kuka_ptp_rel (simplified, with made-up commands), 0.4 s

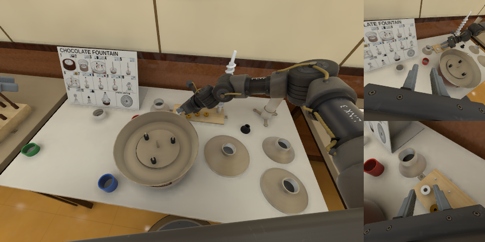R joints 83 23 -111 85 -24 -15 -80, 663 -58 72, 47 47 -74, 71 -71 0, 40. L joints 89 87 -63 115 -58 25 -94, 490 409 389, 54 -61 -57, -75 -66 0, 28. Torso joints 672. Base. Camera 125 -7 642, 62 -6 -78, -9 -100 0

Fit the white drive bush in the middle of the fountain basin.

R: PTP_REL {A1 -2.11, A2 -2.71, A3 -1.94, A4 -4.95, A5 3.06, A6 1.40, A7 -1.07}
L: PTP_REL {A1 0.08, A2 -0.03, A3 0.06, A4 0.02, A5 -0.11, A6 0.01, A7 0.06}
